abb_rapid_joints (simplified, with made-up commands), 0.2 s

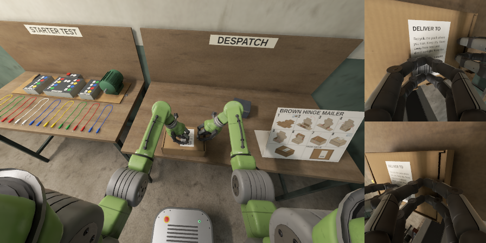R joints 0 -13 80 29 69 -119 135, 516 -81 896, 0 47 -88, -3 -88 -47, 0, tips 19 -8 148, 18 3 146, -18 5 147, -18 -7 147. L joints -11 -16 79 38 64 -120 143, 487 12 897, -3 -40 -91, -3 -91 40, 0, tips 18 8 148, 18 -4 146, -18 -5 147, -18 9 147. Torso joints 726. Base. Camera 102 4 1565, 61 3 -79, 5 -100 0
T_ROB_R: MoveAbsJ [0.3,-12.9,80.2,29.5,68.5,-118.7,134.9], v10, fine, tool0;
T_ROB_R: g_MoveTo 0.0;
T_ROB_R: Set_thumb [18.5,-8.1,147.8];
T_ROB_R: Set_index [18.4,3.0,146.0];
T_ROB_R: Set_middle [-18.4,4.8,146.7];
T_ROB_R: Set_ring [-18.4,-7.4,146.8];
T_ROB_L: MoveAbsJ [-11.4,-16.2,78.9,37.8,64.5,-119.6,143.5], v10, fine, tool0;
T_ROB_L: g_MoveTo 0.0;
T_ROB_L: Set_thumb [18.4,7.5,147.7];
T_ROB_L: Set_index [18.4,-4.4,146.2];
T_ROB_L: Set_middle [-18.4,-5.1,146.9];
T_ROB_L: Set_ring [-18.4,9.0,146.8];
Set_torso [725.9];
Set_base [0.0,0.0,0.0];

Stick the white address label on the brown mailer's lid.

T_ROB_R: MoveAbsJ [0.2,-2.8,74.0,24.7,68.0,-118.1,134.2], v300, fine, tool0;
T_ROB_R: Set_thumb [18.5,-2.6,145.2];
T_ROB_R: Set_index [18.4,-0.6,145.1];
T_ROB_R: Set_middle [-18.4,-1.8,144.0];
T_ROB_R: Set_ring [-18.4,-1.2,143.9];
T_ROB_L: MoveAbsJ [-10.7,-6.6,74.9,30.8,63.9,-118.7,142.0], v200, fine, tool0;
T_ROB_L: Set_thumb [18.4,4.2,146.5];
T_ROB_L: Set_index [18.4,-3.4,146.2];
T_ROB_L: Set_middle [-18.4,-4.0,146.0];
T_ROB_L: Set_ring [-18.4,7.0,145.8];
Set_torso [718.4];
Set_base [-0.3,0.0,0.0];
